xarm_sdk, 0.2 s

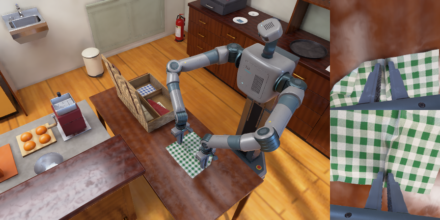R 614 -117 13, 0 -1 -100, 100 4 0, 10. L 606 125 13, 0 0 -100, 100 4 0, 17. Base. Camera 1287 687 1403, -39 -58 -71, -82 58 -1
right.set_servo_cartesian([614.2, -117.4, 13.2, -180.0, 0.5, 92.5])
right.set_gripper_position(66)
left.set_servo_cartesian([605.5, 125.4, 13.3, 179.9, -0.1, 92.4])
left.set_gripper_position(110)
base.move(0.0, 0.0, 0.0)

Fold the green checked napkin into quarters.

right.set_servo_cartesian([614.2, -117.4, 10.2, -179.9, 0.3, 92.6])
right.set_gripper_position(98)
left.set_servo_cartesian([604.7, 125.3, 10.3, 180.0, -0.1, 92.3])
left.set_gripper_position(109)
